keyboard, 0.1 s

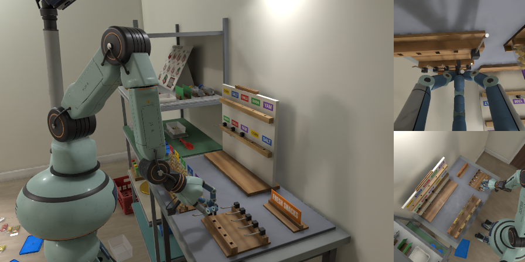R 36 533 846, 68 67 30, 1 -42 91, 11, tips 0 -15 146, 13 9 147, 8 -5 130. Base. Camera 636, -1 31 95, 100 4 0

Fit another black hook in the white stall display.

> d7 r11 w13 x11
